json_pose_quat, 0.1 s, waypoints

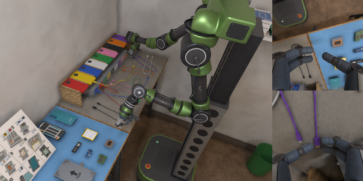R 596 -487 18, 5 -7 -100, 49 87 -4, 18, tips 0 -18 129, 12 17 131, -12 17 131. L 328 333 121, 8 1 -100, 34 94 3, 19, tips 0 18 129, 12 -17 131, -12 -17 131. Base. Camera 68 1012 1063, 22 -70 -68, -92 -38 9
{"right": {"position": [0.596, -0.487, 0.018], "rotation": [0.030, 0.253, 0.967, -0.026], "gripper": 0.018, "thumb": [0.000, -0.018, 0.129], "index": [0.012, 0.017, 0.131], "middle": [-0.012, 0.017, 0.131]}, "left": {"position": [0.328, 0.333, 0.121], "rotation": [0.038, 0.171, 0.984, 0.009], "gripper": 0.019, "thumb": [0.000, 0.018, 0.129], "index": [0.012, -0.017, 0.131], "middle": [-0.012, -0.017, 0.131]}, "base": [0.000, 0.000, 0.000]}

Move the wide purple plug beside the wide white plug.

{"right": {"position": [0.596, -0.489, 0.009], "rotation": [0.031, 0.257, 0.966, -0.025], "gripper": 0.017}, "left": {"position": [0.328, 0.332, 0.121], "gripper": 0.018, "thumb": [0.000, 0.018, 0.130], "index": [0.012, -0.018, 0.131]}}
